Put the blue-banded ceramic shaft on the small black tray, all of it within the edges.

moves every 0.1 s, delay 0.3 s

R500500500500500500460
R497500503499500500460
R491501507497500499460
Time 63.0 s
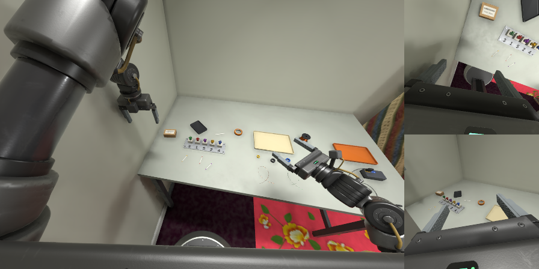C549 R584616335454517587586487548110e620626217 L436609363500600500600500497110e465507316

R481502515494500498460
R470504525491501497460
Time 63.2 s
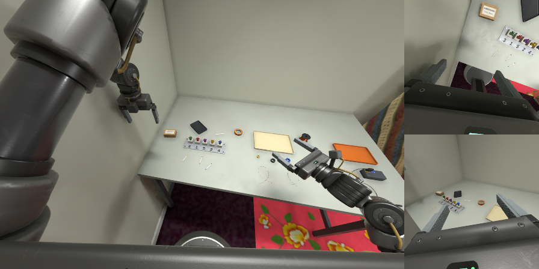C549 R584616336454517587586487548105e620626217 L436609363500600500600500497110e465507316

R460505533488502497463
R452506538485502496500
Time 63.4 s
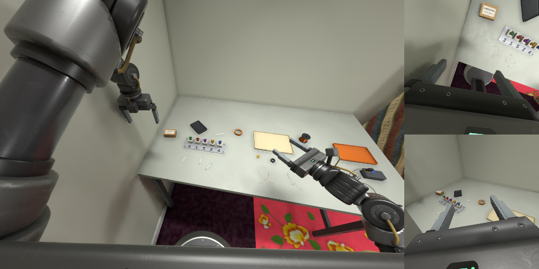C549 R581617338454520586586487549076e620627219 L436609364500600500600500497110e465507316

R448506540483502495500e489493592
R447506540483502495500e480484598
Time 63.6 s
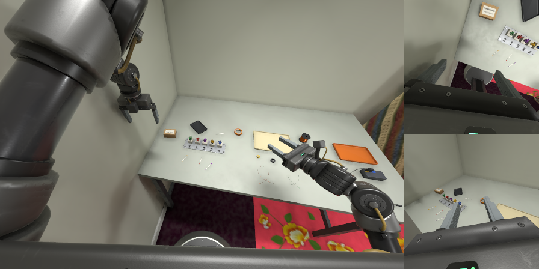C549 R574618344455527585587489549048e620628228 L436609364500600500600500497110e465507317

R446504539482502495500e473474600
R446503538482502494500e474456599
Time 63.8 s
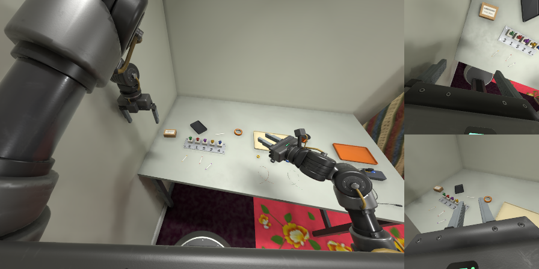C549 R564619352457538582587492549032e619628244 L436609363500600500600500497110e465507316

R451500534484503494500e478444589
R459500529486503495500e479442573
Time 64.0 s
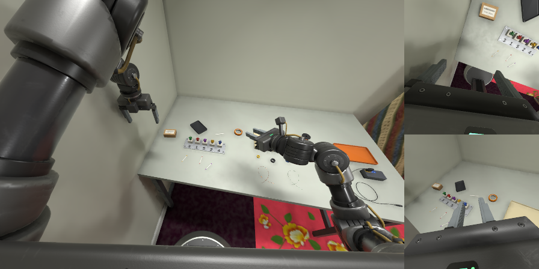C549 R552621360460549578588495548032e615626264 L436609363500600500600500497110e465507316

R470500521489502496500e482451552
R481499513492501497500e487465533
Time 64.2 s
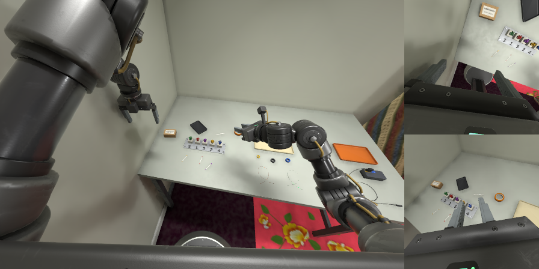C549 R541621368464560571588498547032e609618284 L436609363500600500600500497110e465507316

R491499505e493480516
R496499501498500500500
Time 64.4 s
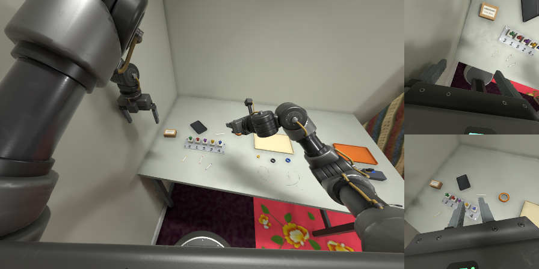C549 R533621374467567566589499545032e605606300 L436609363500600500600500497110e465507316

R499500500
hold
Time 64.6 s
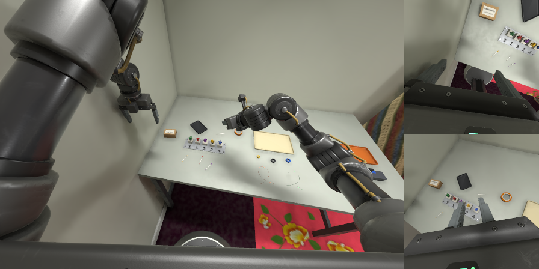C549 R530621377469571563590499544032e602598307 L436609363500600500600500497110e465507316

hold
R500502499 L500502500
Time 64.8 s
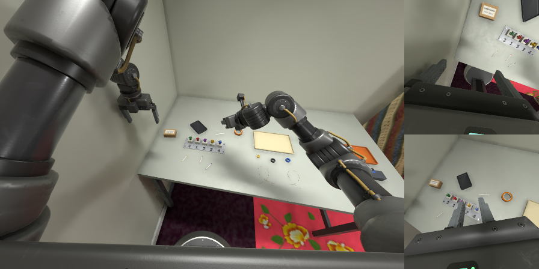C549 R530621377469572563590500544032e602596309 L436609363500600500600500497110e465507316

R500507499e501507499 L500507499e500507500
R500514500e500514500 L500514499e500514500
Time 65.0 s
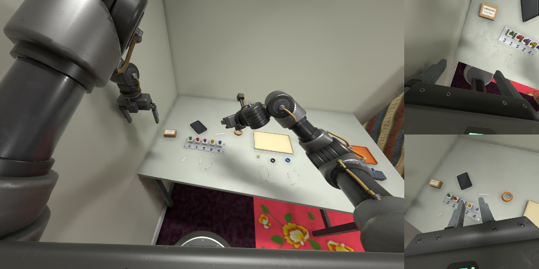C549 R530621377469572563590500544032e601596309 L436609363500600500600500497110e465507316

R500520500e500520500 L500520500e500520500
R500525501e500524498 L500525501e500524501
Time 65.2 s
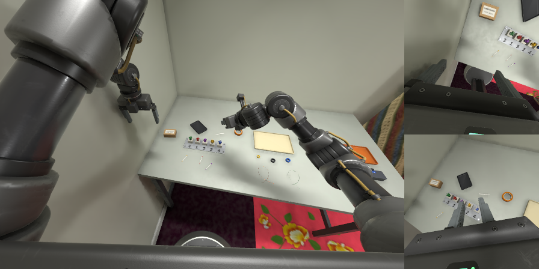C549 R530621377469572563590500545032e602596309 L436609364500600500600500497110e465507316

R500526500e501525497 L500526500e500525502
R500523500e501523498 L500523500e500523501
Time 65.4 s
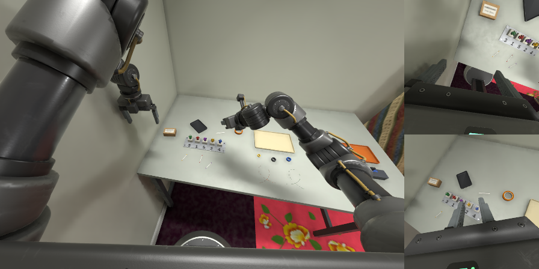C549 R530622377469572563590500545032e602595309 L436609363500600500600500497110e465506317

R500521499e500522499 L500521499e500521500
R500519500e500520501 L500519499e500519499
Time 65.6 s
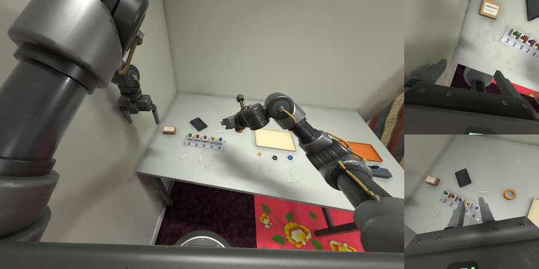C549 R530623377469572562590500544032e602596308 L436611363500600500600500497110e465507317

R499521500e500521500 L500521500e500521500
R500519500e500520501 L500519501e500520500
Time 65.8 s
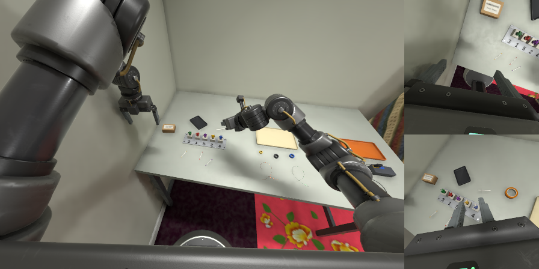C549 R530623377469572563590500545032e602596308 L436611363500600500600500497110e465507317

R500521500e500521500 L500521500e500521500
R500520500e500521500 L500520499e500521500
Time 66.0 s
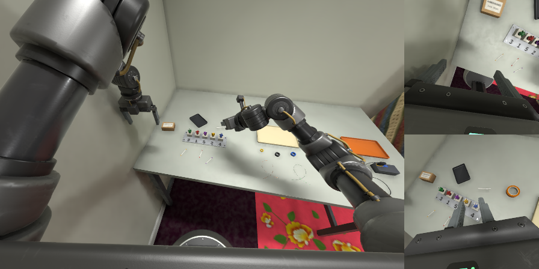C549 R530623377469572563590500545032e602597308 L436611363500600500600500497110e465508317

R500520499e500521500 L500520499e500521500
R500520499e500521500 L500520500e500521500
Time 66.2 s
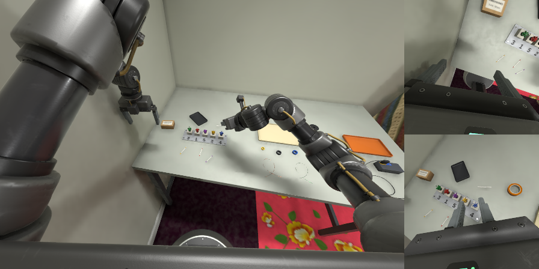C549 R530623377469572563590500544032e602596308 L436611364500600500600500497110e465507317

R500519500e500519501 L500519500e499520499
R500514500e499516503 L500515500e499517498
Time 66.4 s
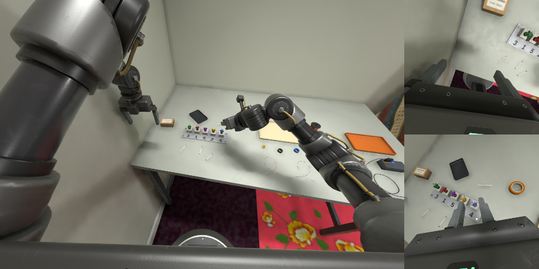C549 R530623377469572563590500545032e602597308 L436611363500600500600500497110e465508317

R500507500e499509503 L500508500e499510498
hold
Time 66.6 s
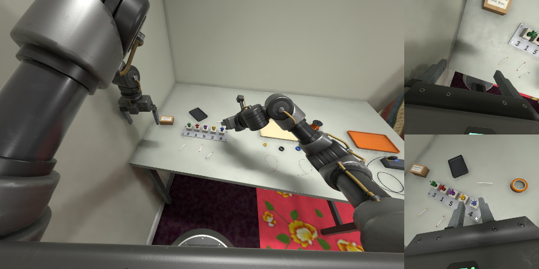C549 R530623377469572563590500545032e602596308 L436611363500600500600500497110e465507317

hold
hold
